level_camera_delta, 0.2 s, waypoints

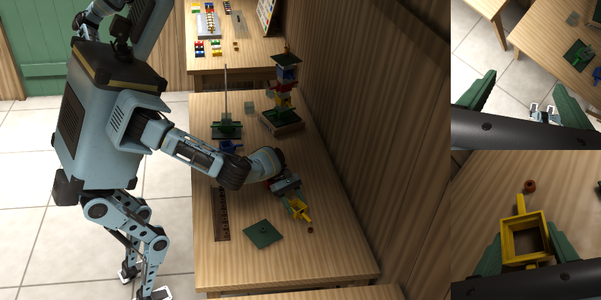R 259 1183 1162, 42 65 -64, -84 0 -54, 55. L -344 745 1886, 38 90 21, 50 -1 -87, 80. Base. Camera 1968, -1 61 79, 100 1 0

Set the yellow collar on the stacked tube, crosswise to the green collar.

R500483500500501500490 L500500500500500500500 B500500500
